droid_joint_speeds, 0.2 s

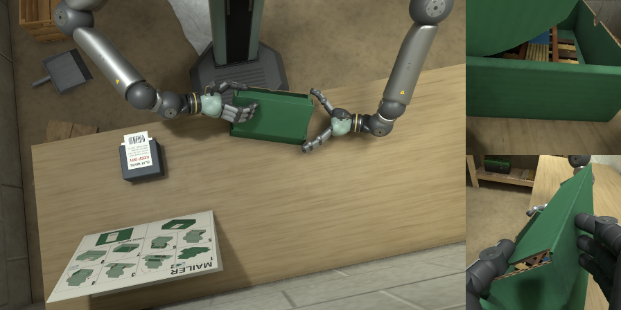R joints 19 54 -36 108 -50 29 109, 430 -80 1039, 0 96 -27, 98 6 21, 61, tips 0 -38 145, 23 38 147, 0 40 147, -23 43 147. L joints 64 34 -115 57 -17 73 121, 490 114 901, -33 -90 -27, -94 34 1, 126, tips 0 102 125, 23 -101 130, 0 -102 129, -23 -101 129. Torso joints 858. Base. Camera 780 -193 2009, -19 4 -98, 19 98 0

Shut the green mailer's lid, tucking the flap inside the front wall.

[0.00, 0.00, 0.00, 0.00, 0.00, 0.00, 0.00, 0.55, 0.000, 0.000, 0.000, 0.000, 0.000, 0.000, 0.000, 0.000, 0.000, 0.000, 0.000, 0.000, -0.01, 0.00, 0.06, 0.11, -0.03, -0.13, 0.01, 0.00, 0.000, 0.000, 0.000, 0.000, 0.000, 0.000, 0.000, 0.000, 0.000, 0.000, 0.000, 0.000, 0.000, 0.000, 0.000, 0.00]
